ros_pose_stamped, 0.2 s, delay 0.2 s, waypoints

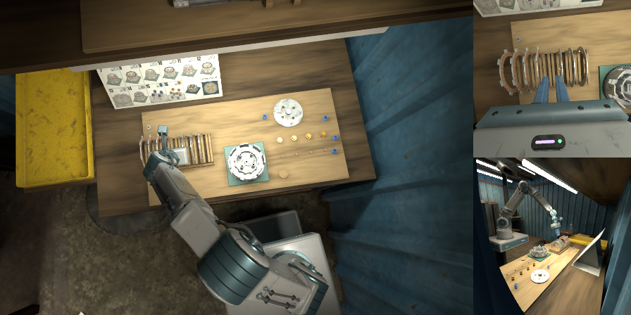R 529 272 166, 38 -4 -92, -10 -100 0, 13. Base. Camera 284 122 1128, 18 -5 -98, -23 -97 0
pose: {position: {x: 0.5291, y: 0.2717, z: 0.1663}, orientation: {x: 0.980, y: -0.047, z: 0.195, w: 0.011}}
gripper: {position: 0.0125}
base: {forward: 0.0000, left: 0.0000, turn_left: 0.000}

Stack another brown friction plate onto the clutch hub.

pose: {position: {x: 0.5379, y: 0.3019, z: 0.1400}, orientation: {x: 0.980, y: -0.047, z: 0.195, w: 0.013}}
gripper: {position: 0.0116}
